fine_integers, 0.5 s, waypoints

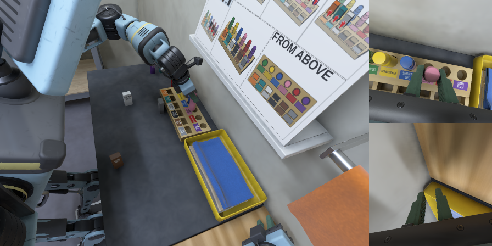R 656 -385 866, 62 49 -61, -71 0 -71, 20. L 631 111 911, 49 -1 -87, 0 -100 1, 26. Base. Camera 348 -407 1440, 29 58 -77, 93 -35 9
65592,-38544,86550,-17463,14054,-2381,1957,63107,11077,91144,30331,11,7958,2591,0,0,0

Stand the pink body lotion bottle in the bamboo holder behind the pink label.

65587,-38537,86560,-17462,14050,-2380,1957,64372,11139,90895,30320,17,8093,2111,2,21,1
